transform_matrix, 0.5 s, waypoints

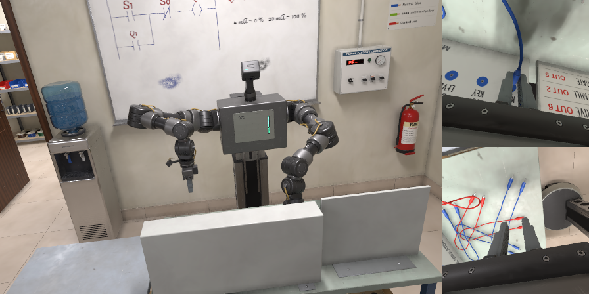R 400 -360 212, 0 0 -100, -100 0 0, 24. L 713 67 105, 50 -1 -87, 1 100 0, 10. Base. Camera 1724 -261 960, -92 4 -39, 8 99 -9
right matrix: -0.004 -1.000 0.001 0.400 -1.000 0.004 -0.001 -0.360 0.001 -0.001 -1.000 0.212; gripper: 0.024
left matrix: -0.867 0.009 0.499 0.713 0.007 1.000 -0.006 0.067 -0.499 -0.002 -0.867 0.105; gripper: 0.010
base: 0.000 0.000 0.000

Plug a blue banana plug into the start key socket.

right matrix: -0.004 -1.000 0.001 0.399 -1.000 0.004 -0.001 -0.360 0.001 -0.001 -1.000 0.212
left matrix: -0.867 0.010 0.499 0.726 0.008 1.000 -0.006 0.066 -0.499 -0.002 -0.867 0.104; gripper: 0.000
